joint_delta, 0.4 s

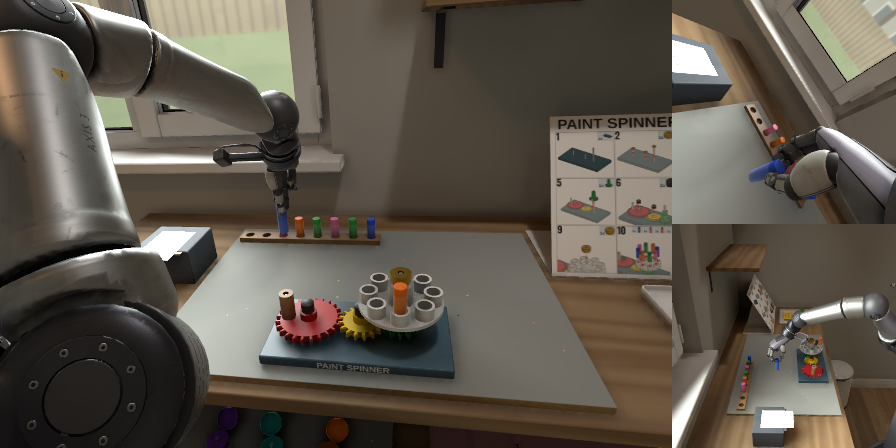R joints 139 -13 -47 100 -99 42 111, 533 -338 158, 0 0 -100, 98 -20 0, 11, tips 13 28 105, 20 53 105, 5 51 106, -8 35 49. Torso joints 695. Base. Camera -146 -245 435, 87 -25 -43, -30 -95 -6

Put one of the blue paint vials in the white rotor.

R629517433688494533321489t499507498i499496499m500496499r500500500
